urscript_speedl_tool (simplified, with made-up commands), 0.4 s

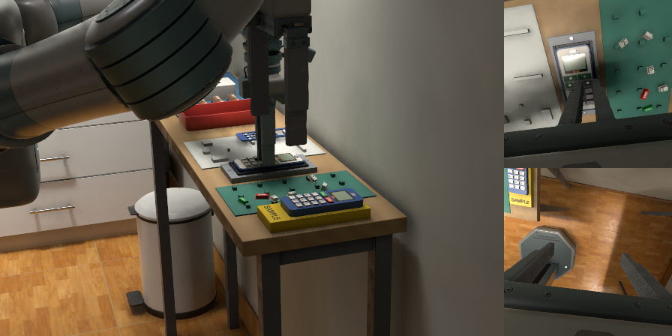R 22 301 1015, 0 100 0, 30 0 -95, 128. L 10 522 1513, 0 100 0, 29 0 -96, 18. Camera 555, -1 34 94, 100 3 0

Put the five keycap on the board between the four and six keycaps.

right: speedl(in_tool([0.000, 0.000, 0.000, 0.00, 0.00, 0.00]), a=5)
right: rq_move(0)
left: speedl(in_tool([0.000, 0.002, -0.015, 0.00, 0.00, 0.00]), a=5)
left: rq_move(220)
